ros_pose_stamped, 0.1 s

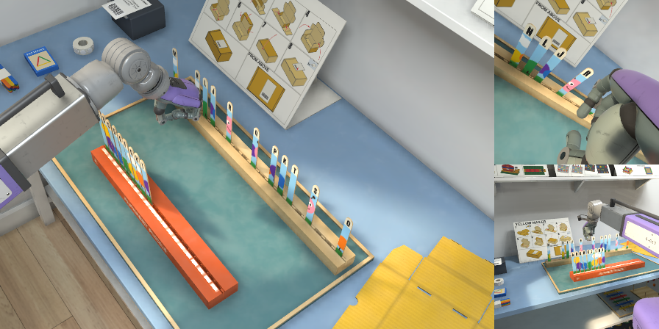R 704 258 182, -7 -1 -100, 99 14 -7, 4, tips 18 31 104, 18 64 105, 6 36 86, -9 31 78, -18 31 69. Base. Camera 464 -601 1101, 27 58 -77, 92 -38 4
pose: {position: {x: 0.7045, y: 0.2576, z: 0.1817}, orientation: {x: -0.654, y: -0.756, z: 0.027, w: 0.021}}
gripper: {position: 0.0040}
thumb: {thumb_x: 0.0176, thumb_y: 0.0310, thumb_z: 0.1041}
index: {index_x: 0.0181, index_y: 0.0645, index_z: 0.1046}
middle: {middle_x: 0.0063, middle_y: 0.0355, middle_z: 0.0861}
ring: {ring_x: -0.0088, ring_y: 0.0312, ring_z: 0.0776}
little: {little_x: -0.0180, little_y: 0.0314, little_z: 0.0689}
base: {forward: 0.0000, left: 0.0000, turn_left: 0.000}

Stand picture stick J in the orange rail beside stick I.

pose: {position: {x: 0.7523, y: 0.2936, z: 0.1784}, orientation: {x: -0.654, y: -0.756, z: 0.018, w: 0.029}}
gripper: {position: 0.0044}
thumb: {thumb_x: 0.0171, thumb_y: 0.0310, thumb_z: 0.1043}
index: {index_x: 0.0180, index_y: 0.0643, index_z: 0.1044}
middle: {middle_x: 0.0062, middle_y: 0.0362, middle_z: 0.0871}
ring: {ring_x: -0.0090, ring_y: 0.0310, ring_z: 0.0774}
little: {little_x: -0.0179, little_y: 0.0322, little_z: 0.0703}
base: {forward: 0.0000, left: -0.0002, turn_left: 0.000}
